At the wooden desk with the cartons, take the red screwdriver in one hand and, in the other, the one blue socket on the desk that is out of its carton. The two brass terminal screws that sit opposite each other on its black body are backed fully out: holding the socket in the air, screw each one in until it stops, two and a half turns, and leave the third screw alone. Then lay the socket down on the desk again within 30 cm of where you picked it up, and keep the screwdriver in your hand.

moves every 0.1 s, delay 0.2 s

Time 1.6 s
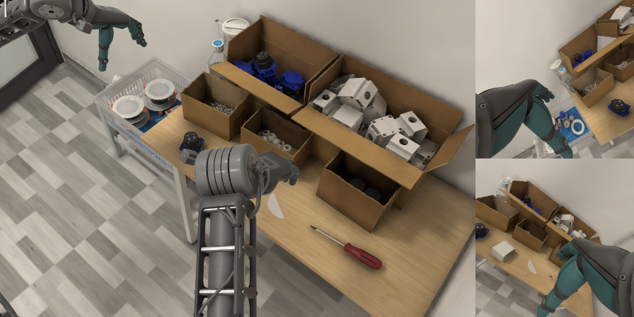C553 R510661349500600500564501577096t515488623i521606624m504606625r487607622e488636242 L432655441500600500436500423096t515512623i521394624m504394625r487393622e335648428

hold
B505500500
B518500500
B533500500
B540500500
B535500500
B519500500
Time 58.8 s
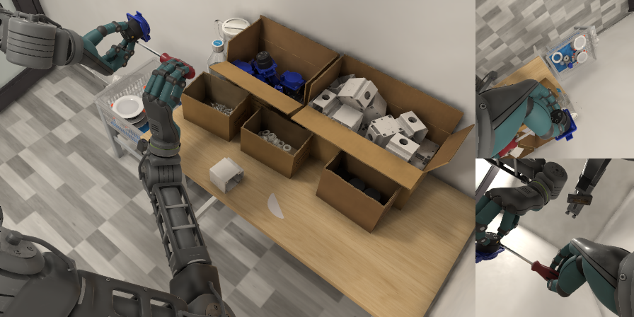C553 R470637405548457577465411472018t514530623i523564625m503564624r487563621e485670290 L439636432561501580499400502027t515475624i524433625m506433625r489456556e348634445

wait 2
R500499500
R500498501
R497498503
R495499504
R496500503
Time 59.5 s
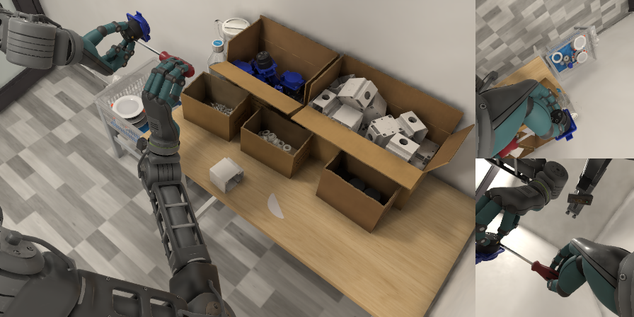C553 R470636406548457577465411472018t514530623i523564625m503564624r487563621e485670290 L439636432561501580499400502027t515475624i524433625m506433625r489456556e348634445

hold
hold
Rt503526490
R499500501499500500500 L501500499501501499500
R499498501494500505500 L501501499505501495500t499478494
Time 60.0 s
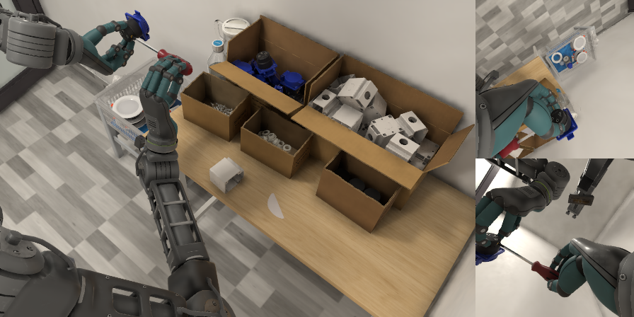C553 R469636406548457576466411472018t514530623i523564625m503564624r487563621e485671291 L439636433560501580499400502027t517475624i524432625m507433625r489456556e347634446

R499497500488500510500 L501502499510500491500
R499497500485500513500 L501503499513500489500
R499496500484500513500e499500486 L502503499514500488500
R499496501484500513500 L502503500514501488500t499479494m499509497
R499496501484500513500 L502503500514501488500
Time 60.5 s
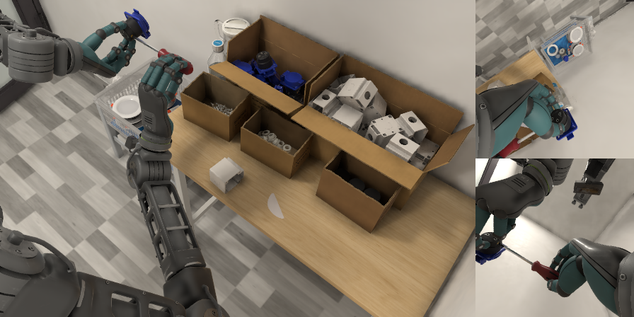C553 R469635407552473581476404484018t514530623i523564625m503564624r487563621e484671287 L439636433559485579489401490027t516475624i524433625m507433625r489456556e345636446

R499496501484499513500 L502503499514501488500t499480494i498511497
R498496501485499513500 L501502499514501488500
R499496501485500513500 L502502500513501488500
R499496501484500513500e500500506 L503502501513500488500
R499496501484500513500e504497510 L503502500514500488500
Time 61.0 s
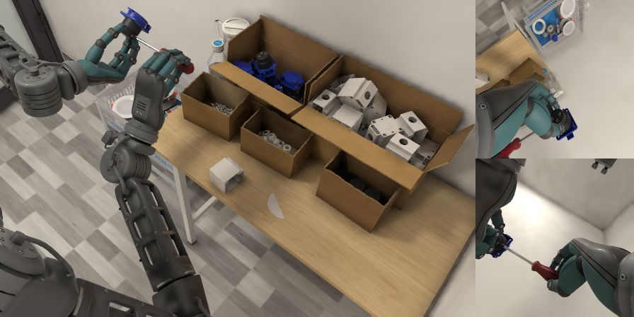C553 R469635407554508584499401511018t514530623i523564625m503564624r487563621e482672283 L439636433554455571469411467027t516475624i524432625m506433625r489456556e342638445

R499497501485500512500e505496513 L503502499513501489500
R499498502490499508500 L502501499509501493500
Rt504527490i498484494
hold
hold
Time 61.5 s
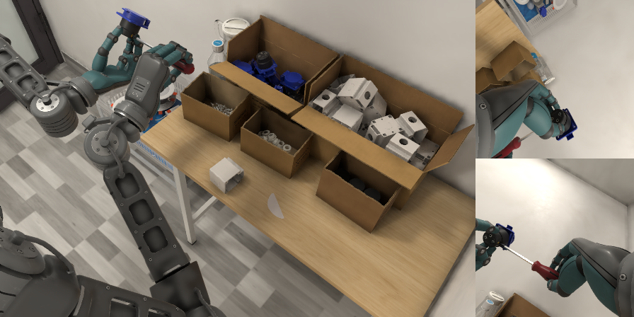C553 R469634407550539578518408534018t514530623i523564625m503564624r487563621e483671287 L439637433543432559455427449027t516475624i524432625m506433625r489456556e342641444

R499500501494500506500 L502501499505501495500
R500499502488500511500 L503501500511501491500e506501499
R501497503484500513500 L503502501514500489500
R501497503484500513500 L504501501514500488500
R500497503484500513500 L503501501513501488500
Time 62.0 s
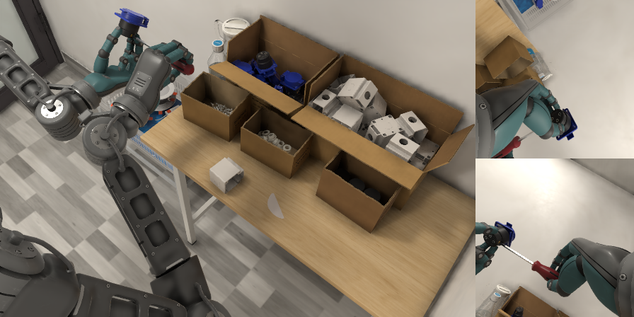C553 R469634407546549574525413542018t514530623i521564625m503564624r487562621e484671290 L439637433539425554450434444027t516475624i524432625m506433625r489456556e343641444

R500498502484500514500e504490529 L503501501513501488500
R500498503484500514500 L503501501514501489500
R501497503484500513500 L504501500514501488500
R501498503484500513500 L503501501514501488500
R501498503484500513500 L503500501514500488500
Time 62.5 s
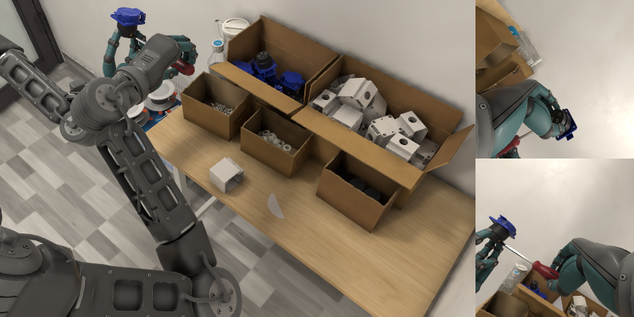C553 R469634408531576557543436563018t514530623i521564625m503564624r487562621e486667304 L440637434522408534439460431027t516475624i524432625m506433625r489456556e347643442

R500498503484499513500 L503500501514500489500
R501498503485499513500 L504500501513500489500e509510493
R500499502490500508500 L503500500508501493500
hold
R498500500499500501500 L500499498501500500500
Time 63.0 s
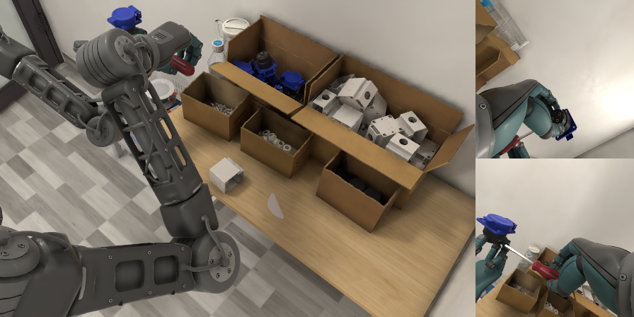C553 R470634408511594534554466577018t514530623i521564625m503564624r487562621e485662318 L440637434502401510434491425027t516475624i524432625m506433625r489456556e352646440

hold
L502499499t498480494m500509497
R499501502499500501500 L502499499501501499500
R501501503494500505500 L502499500505501495500e504506496
R502501505488500510500 L503499501510500491500e507512492
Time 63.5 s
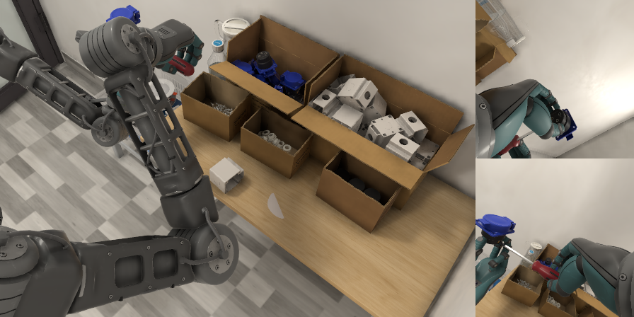C553 R469634408509595530555470578018t514530623i521564625m503564624r487562621e484661321 L440637434500400508434494425027t516475624i524432625m506433625r489456556e352647439

R502500505485500513500e501483522 L504499501513500489500e509514490
R502500504484500513500e507477517 L504499501514500489500e511513489
R501501503484500513500e513473511 L504499501514500489500e513511488
R501502503484500513500e519468505 L504499500514500489500e515510488
R501502503485500513500e521465502 L504498500514501488500e516509488
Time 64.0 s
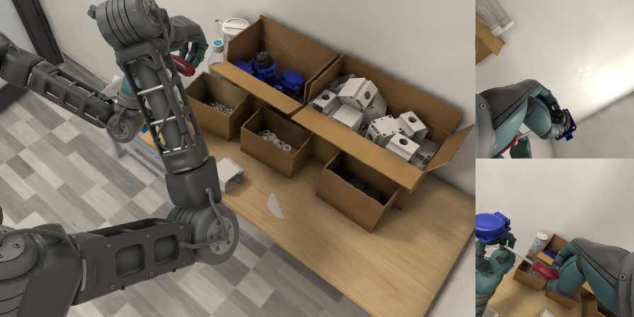C553 R470634409493599512558495581018t514530623i521563625m503564624r487563621e485655328 L440636434486401491435516426027t514475624i524433625m506433625r489456556e355652436

R501501502486500513500e518467501 L504498501513501489500e517508488
R501500501490501509500 L503498500509500493500e512505492
hold
hold
Lt501480494m500509497
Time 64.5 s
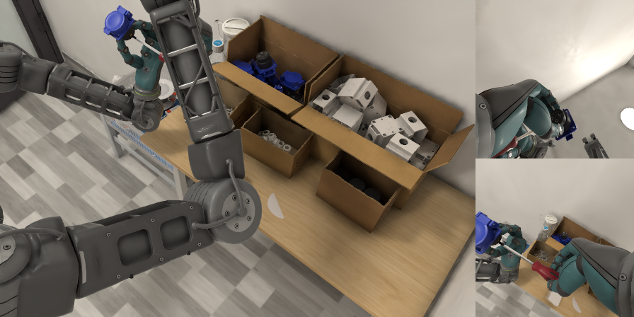C553 R470635408473595488556526579018t514530623i521563625m503564624r487563621e493641329 L441636434469410470440543432027t514475624i524433625m506433625r489456556e362656430

R500500500t506527489r501495498
R505500496e508494490
R510500491501500499500e515490481 L501500499499500501500
R508498491506502494500e519485476 L500501498493500503500e491508498
R502496493511503488500t502528488i499481493m501493497r500497499e519483474 L499502498486499506500e482516496
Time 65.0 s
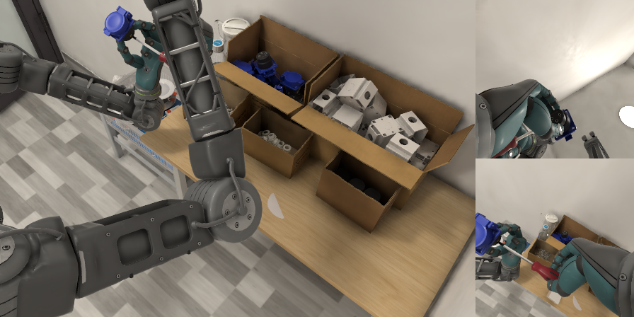C553 R470635408472595487556527579018t515530623i522564625m503563624r487562621e494640328 L441636434469410470440544433027t514475624i524433625m506433625r489456556e363656430

R497497495516503484500e517486472 L497502498483499511500
R497499496520501482500e513497470 L497502498481499515500
R497501497523500481500t502529488e509506469 L497501497480500518500
R496501496525500479500 L496500496478500519500t503479494
R496502495527500477500e501519469 L496500495477500520500
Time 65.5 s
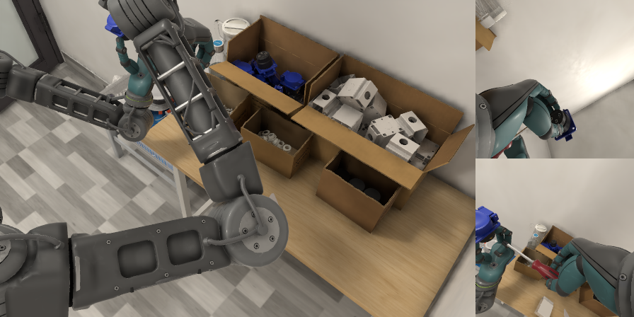C553 R473634405493599509561497579018t517531623i522564625m504563624r487561620e503634315 L441637434482402491437518425027t514475624i524433625m506432625r489456556e354661430

R496504494528500476500e498524467 L496500495475500521500
R497505495528500476500t501528488e498522465 L496498496475500521500
R497505496528500477500 L496497496476500520500
R498505496528500477500 L497497496477500520500
R499505497527500477500 L497497497477500520500
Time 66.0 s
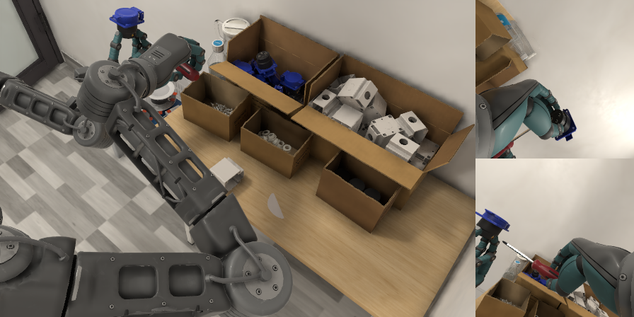C553 R472635405530579553548439563018t517531623i522564625m504563624r487561620e503643298 L440637434518407533440463429027t514475624i524433625m506432625r489456556e339663431

R499506497527500477500t501527489e492516480 L497496497476500520500e502498501
R500507499528500476500e492514487 L498496498476500520500e509497502
R500507499528500476500e492513494 L499495498476500520500e516498501
R500507500527500476500e493513503 L499495498477500520500e521499499
R500506500526500478500e494510510 L499495497478500519500e526498499
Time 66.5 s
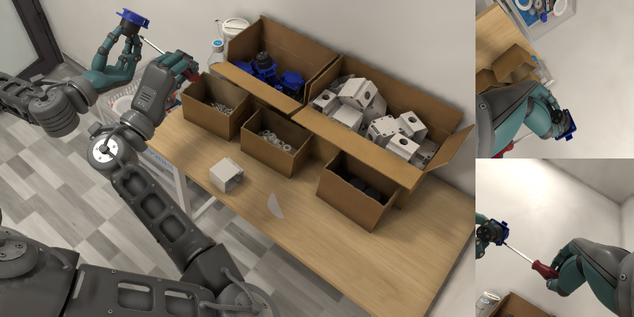C553 R472636404553529580515404524018t516531623i522564625m504563624r487561621e499652287 L439636433545440566462420454027t514475624i524433625m506432625r489456556e337663431

R500505501524499480500 L499496498479500517500
R499504502521499482500 L500496500481500515500
R497504503519500484500 L500497500484500514500t504479494e525491501
R496503503514500488500 L500498500488500511500
R498501503507500494500 L500498500
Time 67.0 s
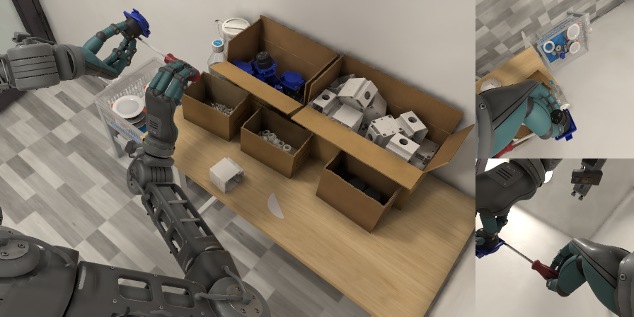C553 R472637404552472581479404481018t516531623i522564625m504563624r487561621e496657292 L439636432558486580491401489027t514475624i524433625m506432625r489456556e349662430

R500499501t500527489
hold
hold
hold
hold
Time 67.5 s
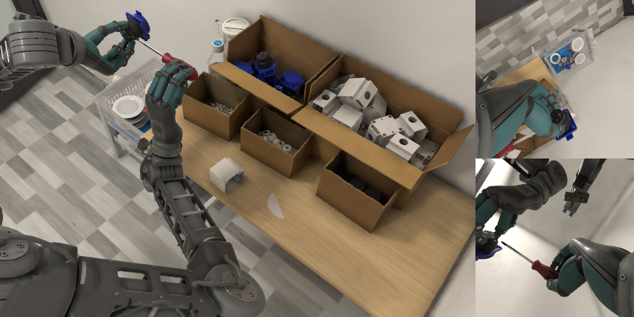C553 R471637405549457576469410469018t516531623i522564625m504563624r487562621e495658297 L439636432558500581500400500027t516475624i523433625m506433625r489456556e354660430

R501500500
hold
R501499500
hold
hold
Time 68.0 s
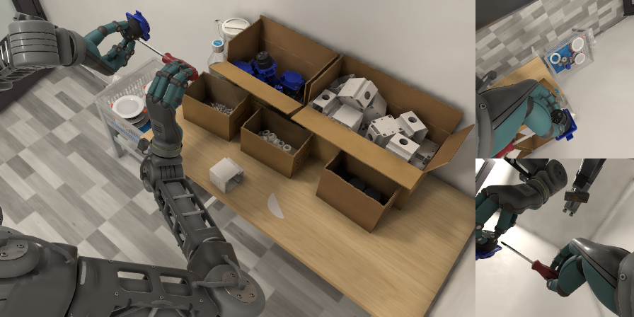C553 R471637405549457576469410469018t516531623i522564625m504563624r487562621e495658297 L439636432558500581500400500027t516475624i523433625m506433625r489456556e354660430

R499503502
R498506503
hold
hold
L500500500499500500500t501479494
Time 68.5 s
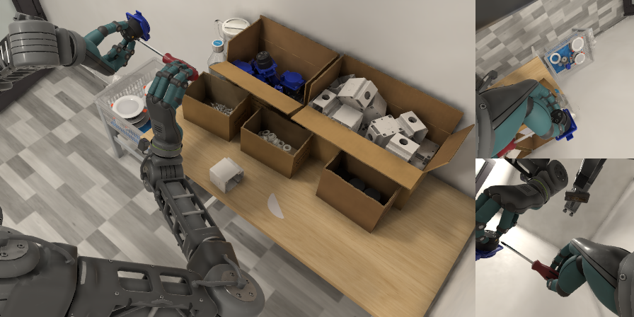C553 R471638405549457576469410469018t516531623i522564625m504563624r487562621e494659297 L439636432558500581500400500027t516475624i523433625m506433625r489456556e354660430

hold
hold
hold
hold
R500500500
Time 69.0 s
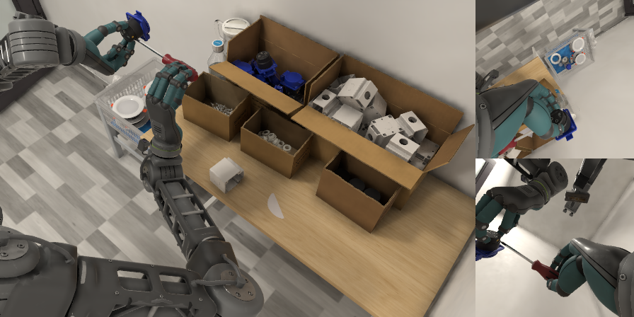C553 R471639406549457576469410469018t516531623i522564625m504563624r487562621e494659297 L439636432558501581500400501027t515475624i523433625m506433625r489456556e354660430

Rt499527489r501497499
hold
hold
R498500502
R496500504
R495500505
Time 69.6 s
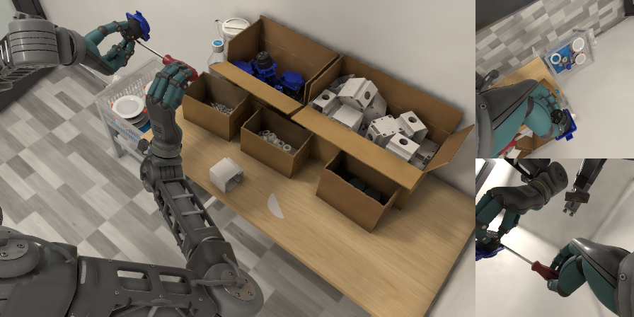C553 R471639406549457576469410469018t514531623i522564625m504564624r488563621e494659297 L439636432558501581500400501027t515475624i523433625m506433625r489456556e354660430

R494500505
hold
hold
Rt503527489i498483493m500493497
hold
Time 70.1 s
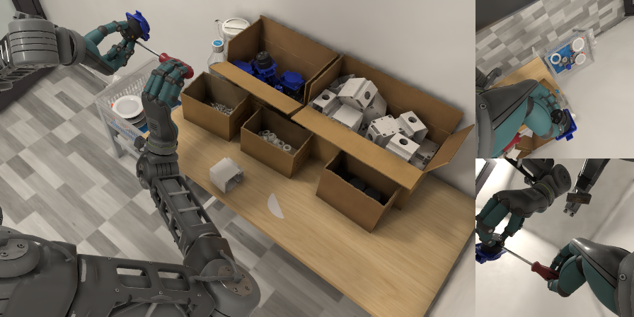C553 R469639408549457576469410469018t513531623i522563625m504564624r488563621e493660300 L439636432558501581500400501027t515475624i523433625m506433625r489456556e354660430

hold
R504498498
R508497496t503528488i500482493
R508497496
hold
hold
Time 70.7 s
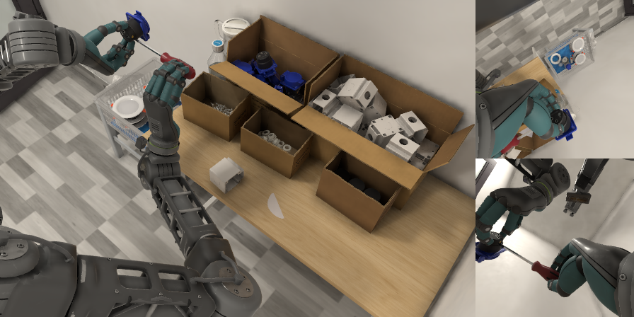C553 R470638407549457576469410469018t514531623i521564625m504564624r488563621e494659298 L439636432558501581500400501027t515475624i523433625m506433625r489456556e354660430

hold
Rt504529488
hold
R498498499
R496496498
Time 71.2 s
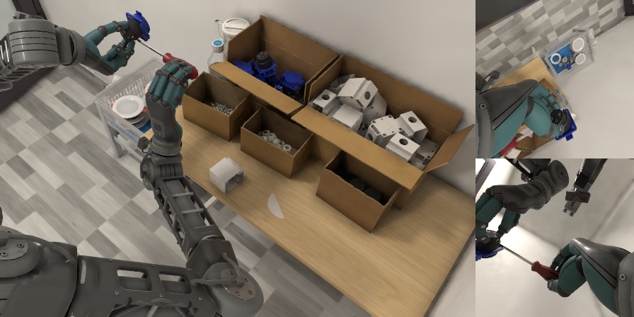C553 R471638406549457576469410469018t514531623i522563625m504564624r488563621e494659298 L439636432558501581500400501027t515475624i523433625m506433625r489456556e354660430

R497496499
hold
hold
hold
R500501500
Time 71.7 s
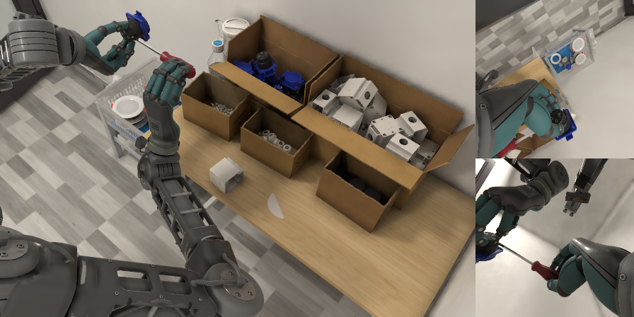C553 R470637406549457576469410469018t514531623i522564625m504564624r488563621e494659297 L439636432558501581500400501027t515475624i523433625m506433625r489456556e354660430

R499501501
R497501503
R495500505
R496500504
hold
hold
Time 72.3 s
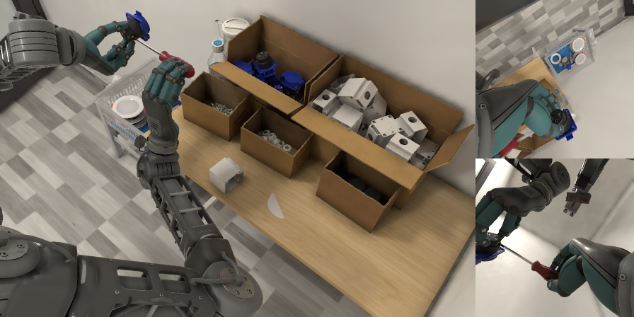C553 R469637407549457576469410469018t514531623i522563625m504564624r488563621e494659299 L439636433558501581500400501027t515475624i524433625m506433625r489456556e354660430

R499500500
R498500500499500500500 L501500499501500499500
R498498500494500505500 L501501499506500496500
R498497500488500510500 L501502499511500491500
R498496499485499512500e505496486 L501503499513501489500
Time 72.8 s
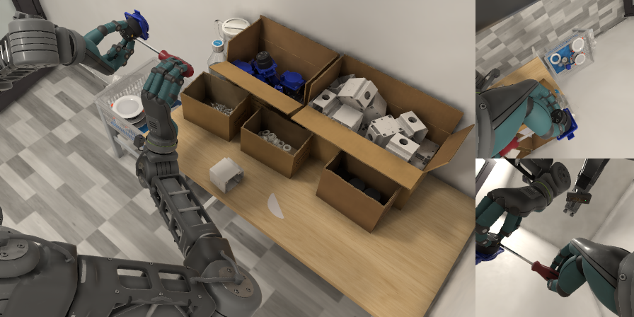C553 R469637407549457576469410469018t514531623i522564625m504564624r488563621e493660299 L439636433558500582500400500027t516475624i524433625m506433625r489456556e354660430

R498496499484499513500e505495487 L501503499513501488500
R499496500484500513500e503496489 L502503500514501488500
R499496500484500513500e501498490 L502503500514500488500
R498496500484500513500e502498493 L501503500514500488500
R499496500484500513500e502497495 L501503500514500488500
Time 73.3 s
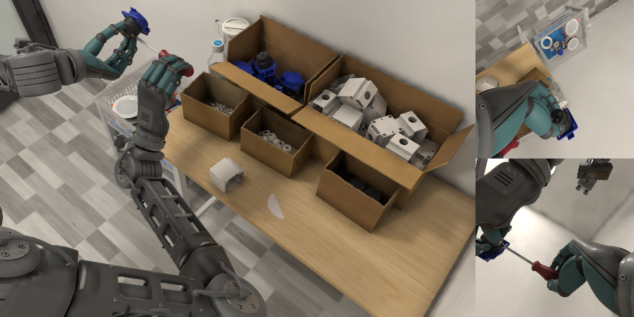C553 R469636407555487583488401492018t514531623i522564625m504564624r488563621e495658293 L439636433556473579482404479027t516475624i524432625m506433625r489456556e345661432

R499496500484500513500t505529487i498481492e502496498 L502503500514501489500
R499495501485500513500e503496501 L502502501514501489500
R499495501485500513500e503496504 L502503501514501488500
R499495501485500513500t505531487i500480492m501492497r500496499e504495506 L502502501513500489500
R499497500490500508500t505532486i501479492 L502502500508500493500
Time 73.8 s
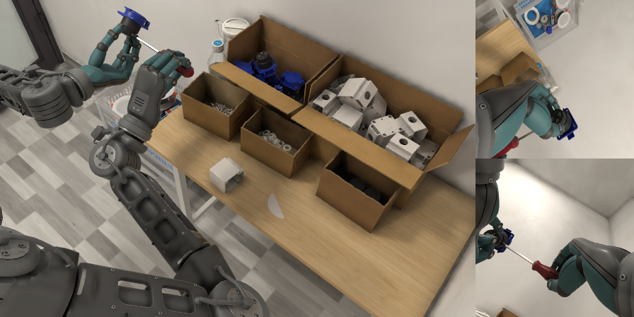C553 R469636407554522581511403519018t515531623i520564625m504564624r488562621e496656290 L439636433547444568465417457027t516475624i524433625m506433625r489456556e338662432

hold
hold
Rt504531487 L500500499t499479494i499510498
R498500501499499501500 L501500499501501499500
R499498502494500506500t504530487i498480492m500493497 L502500500506500495500
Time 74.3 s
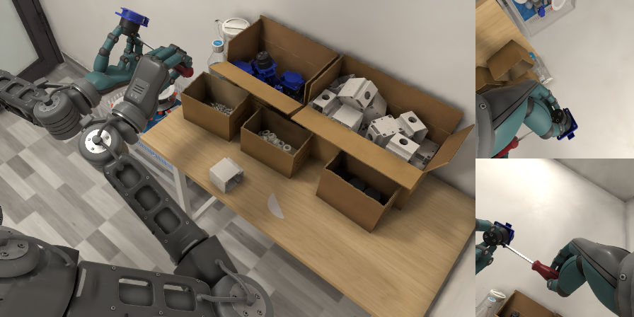C553 R469636407550539577522408533018t515531623i522564625m504564624r488562621e497655292 L440637433541432561456427448027t516475624i524432625m506433625r489456556e336662432

R500496502488500511500 L502501501511500491500t499481494
R500495503485500513500t504529488i499481493m500493498 L502502502513500489500
R500495502484500513500 L502502502513500489500t499483495i498509497m499508497
R500495502484500513500e505489519 L503502501514500489500
R501496502484499513500 L503501501514501488500
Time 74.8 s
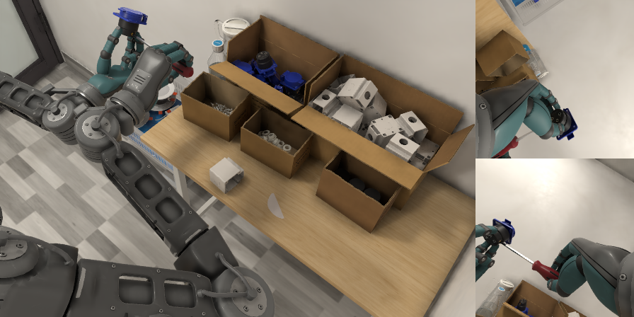C553 R469635407545555571533417545018t514531623i520564625m504564624r488562621e498654295 L440637434533421552449439439027t516475624i524432626m506432625r489456556e336662432

R501496503485500513500 L503501501514501488500t500479494i499511497m500510496
R500496503485500514500t504528489 L503500501514500488500t500476493i499512497m500511496
R500497503484500514500t504527489i500482493 L503500502514500489500t500475492i498513497
R501497503484500513500m501494497 L503500501514501489500
R501497504484500513500e499489523 L503501501514501489500t500477493
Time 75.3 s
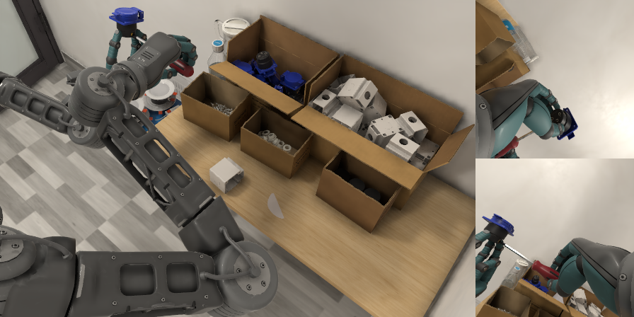C553 R469634407529580552549441564018t514531623i520564625m504564625r488562621e499649305 L440637434515406531440466428027t516474624i525432625m506433625r489456556e339663431

R500497504485499513500 L503500501513500489500t500478493i498512497
R499498502490499508500 L503499500509500493500t500479494m500510496
R499499501t505529488i498482493m500493497 Lt499480494i499511497
hold
R498500501500500501500 Lt499481494i498510497m499509497
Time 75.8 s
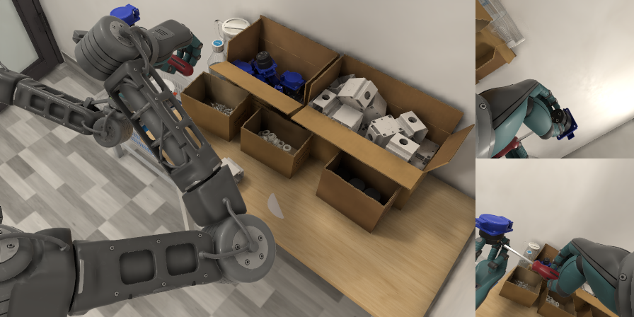C553 R469634408510595530558470576018t514531623i522563625m505564624r488563621e498645315 L440637434498400510436494423027t516474624i524432625m506433625r489456556e345662431

R499500501499500502500 L501500500501500499500t499481495
R500500502494500505500 L502500501505500495500
R501499503489500510500 L503499501510500491500t499480494i498511497
R502499504485500513500e498488519 L504498502513500489500t500479493m500510496
R502499505484500513500e503479515 L504498502514500488500e522494499
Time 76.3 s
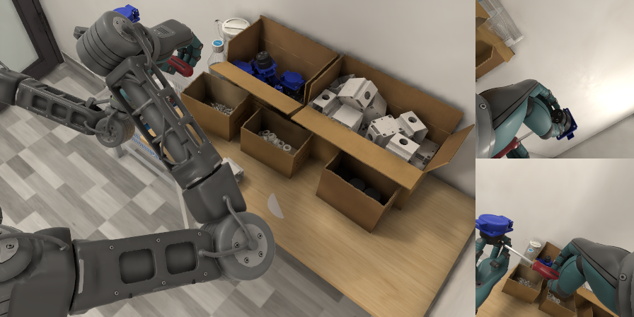C553 R469634407507596526559475577018t514531623i519564625m504564624r487563621e498645316 L440637434496400506436498423027t515475624i524432625m506433625r489456556e346662430

R502500504484500513500e507472511 L503499501514500488500t500478493i499512497e523493498
R501499504485501513500t506530488i501481493r500495498e507469509 L503498501514500488500t500477493m500511496
R501500503485501513500e506470508 L503498501514501489500t500476493i498513497
R501500503485500513500e505472507 L503497501513501489500e521498493
R500500503490500509500 L502498500508500493500t500477493
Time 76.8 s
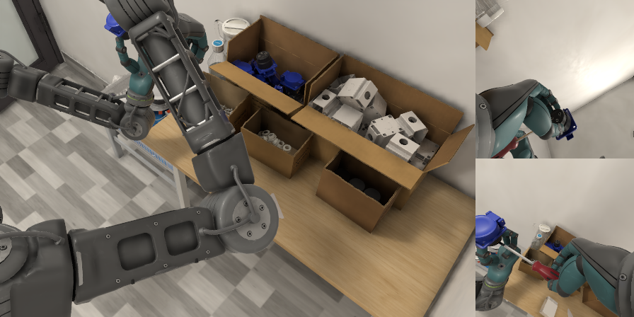C553 R469634408485599500561509579018t513531623i520563625m504564624r487563621e499634322 L440637435476404483439529426027t515474624i525432625m506433625r489456556e357660429

hold
R498500500t507529488i499482493 L500500498t500480494i498511497m500509497
Lt500481495i498510497
R500500500 Lt500482495
R506500496e506494490 Lm499508497
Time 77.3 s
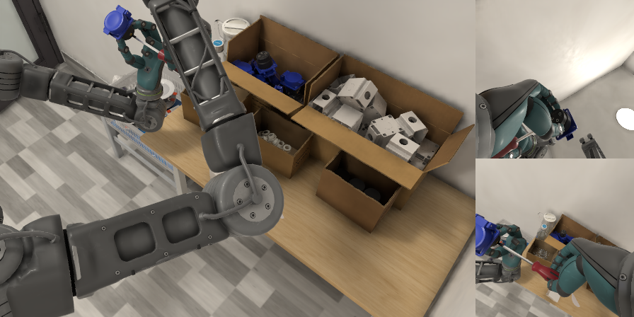C553 R469634408473595486559527576018t514530623i521563625m504564624r487563621e501627324 L440636435467410472442543431027t515475624i524432626m507433625r489456556e362659428

R510500491501500499500e508494485
R509500490506501495500e509499480 L500500498495500504500t500481495m499509497
R503501493513500490500 L498501498489500509500t502480495
R499501496518500485500 L496502498484500514500
R497500496520500483500 L496502497482500516500
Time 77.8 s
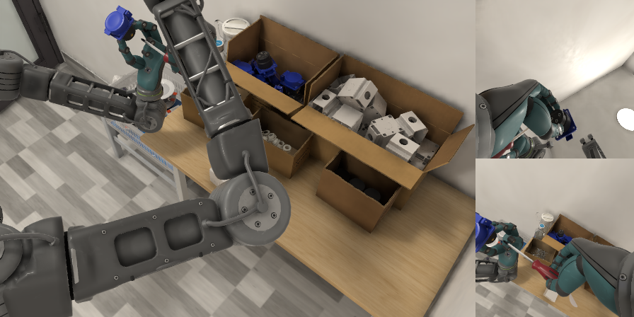C553 R472634406476596490559523577018t517531623i521564625m505563624r487560620e503626319 L441636434468409474441540430027t514475624i524433625m506432625r489456556e362660428

R497500496523500480500t502529488m500495498r501498500 L496501496480499517500
R497501495525500479500 L497500496478499519500
R496502495527500477500 L496500496476500520500e469504502
R496503495528500476500 L495500496476501521500e472502501
R496504496528500476500 L496499496476500521500e477502500
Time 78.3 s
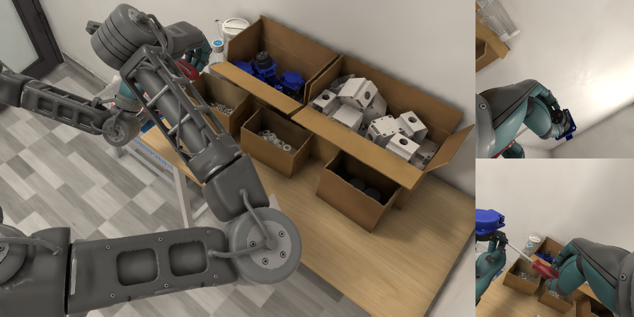C553 R473634405507596527559474576018t517531623i521564625m504563624r488561621e506630306 L441637434496400507436498423027t514475624i524433625m506432625r489456556e346664429

R497504496527500477500t501528488r500497499 L497498496476500520500e483503499
R498505496527500478500 L497497496477500519500t503481495e490502499
R499505497527500477500 L497497497477500519500e495501499
R499506498527500477500 L497496497477500520500
R499506499527500476500e492518491 L498496497476500520500
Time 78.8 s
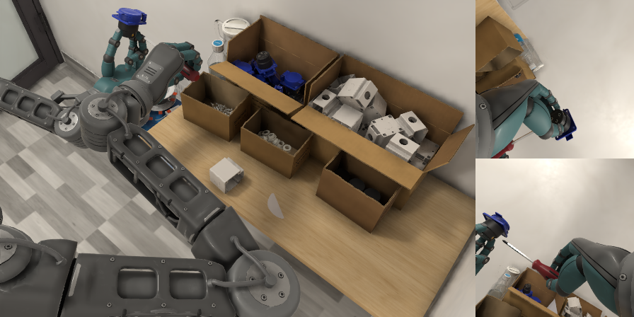C553 R472635404541562567537422550018t516531623i521564625m504563624r488561621e505639293 L440637433530417547447445436027t514475624i524433625m506432625r489456556e335665429

R500507499528500476500e493515498 L498496498476500520500
R500506500527499477500 L499495498477500520500
R500506500526499478500 L499495498478500519500
R500506501524500479500 L499495498479500518500
R499506502522500481500 L500496499481500516500
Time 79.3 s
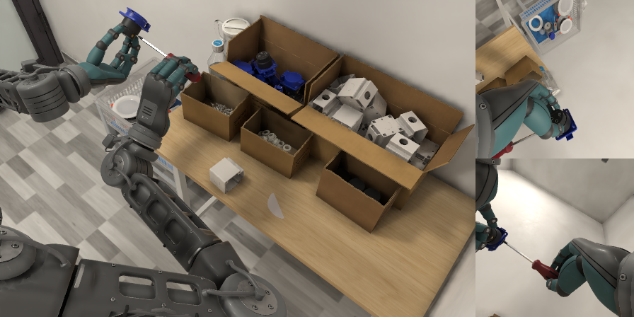C553 R472636404555505583500400506018t516531623i521564625m504563624r488561621e501648290 L439636433553458574473409468027t515475624i524433625m506433625r489456556e340665429

R498504503519500484500e495506523 L500496500484500514500
R498502504515500488500 L500497500487500511500
R498500503508500493500
Rt500528488
R500500499
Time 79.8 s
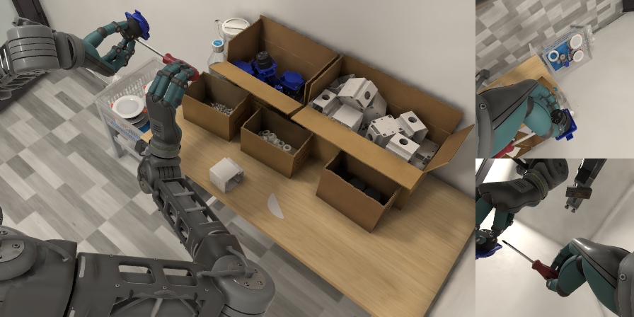C553 R471637405549459577470409471018t516531623i521564625m504563624r488561621e498653299 L439636432559498581499400498027t515475624i524433625m506433625r489456556e354664427

hold
R501501501
R501503505
R501505506
R500504504
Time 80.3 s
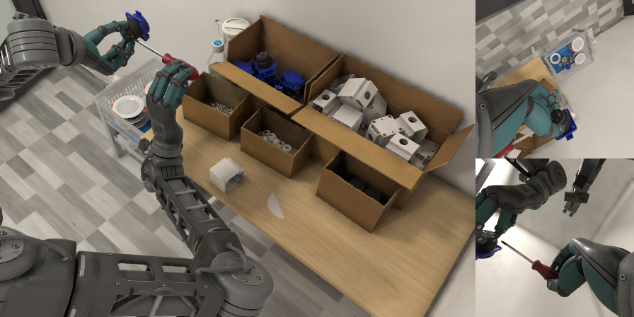C553 R471637405548456576468410469018t515531623i521564625m504564624r488562621e498653300 L439636432559500581500400500027t515475624i524433625m506433625r489456556e355664427

hold
hold
hold
R499498501
R499497501
hold
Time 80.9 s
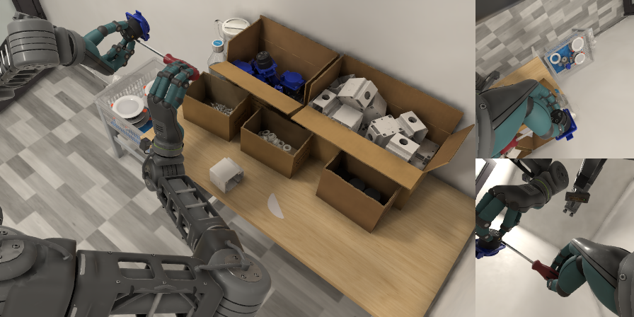C553 R471639407548457576468410469018t515531623i521564625m504564624r488562621e497654301 L439636432559500581500400500027t515475624i524433625m506433625r489456556e355664427

hold
R500500500
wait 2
R499500501
R497500502
R495500504
R494499505
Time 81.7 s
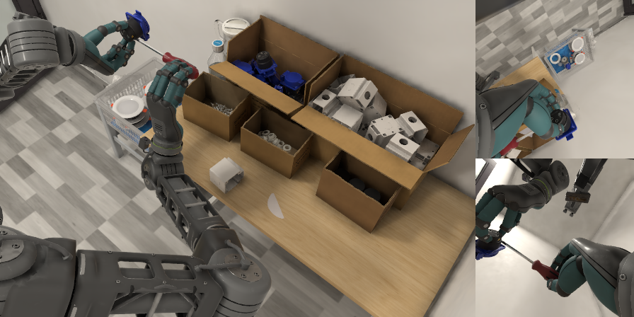C553 R471638407548457576468410469018t515531623i521564625m504564624r488562621e497654302 L439636432559500581500400500027t515475624i524433625m506433625r489456556e355664427

hold
hold
hold
R498499500494500505500 L501502499505500496500
R497498499488500510500 L501503500510500491500
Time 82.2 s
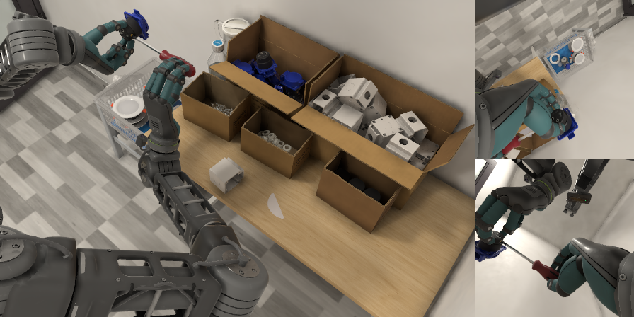C553 R469638408549456576468410469018t515531623i521564625m504564624r488562621e496654303 L439636433558500581500400500027t517475624i524432625m506433625r489456556e355664427

R497497498484499513500 L501504499513500489500t499481494m500507497
R497497498484499513500 L501503499514501488500
R498496499484500513500e504495488 L502502500514501488500
R498496500484500513500e504494491 L502503500514500488500t499479494i498512497m500509497
R497496500484500513500e504495492 L502503500514500488500t499476493i498513497m500511497
